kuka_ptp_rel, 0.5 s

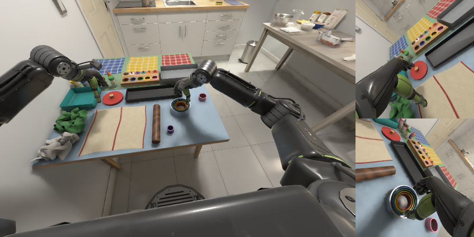R joints 65 35 -62 95 58 -70 22, 559 -98 84, 0 0 -100, 84 54 0, 66, tips 15 6 124, 21 87 125, 4 87 125, -12 87 122, -27 89 109. L joints 79 53 -68 94 61 -75 39, 582 282 153, -1 0 -100, -100 0 1, 96, tips 15 12 123, 21 -106 124, 4 -106 125, -13 -107 122, -28 -104 102. Torso joints 338. Base. Camera 97 -10 519, 60 -9 -79, -14 -99 0

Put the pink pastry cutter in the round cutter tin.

R: PTP_REL {A1 1.22, A2 3.94, A3 0.61, A4 -4.00, A5 -0.86, A6 0.07, A7 3.71}
R: GRIP(66.4)
